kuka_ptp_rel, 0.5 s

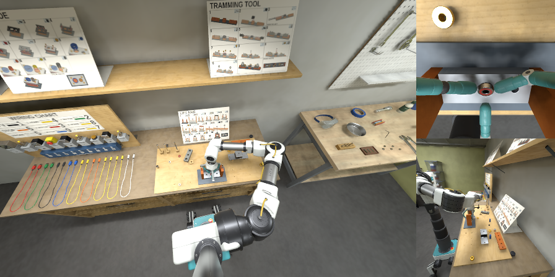R joints 78 44 -99 109 -97 80 10, 376 -118 31, -14 1 -99, -56 -82 7, 26, tips 0 -19 167, 17 9 167, -17 9 167. Torso joints 437. Base. Camera 50 -23 1088, 53 -11 -84, -21 -98 0

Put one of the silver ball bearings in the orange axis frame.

PTP_REL {A1 0.31, A2 -0.81, A3 -0.01, A4 0.46, A5 -5.39, A6 -1.51, A7 2.32}
GRIP(26.4)
SET_thumb({thumb_x 0.0, thumb_y -0.9, thumb_z 1.0})
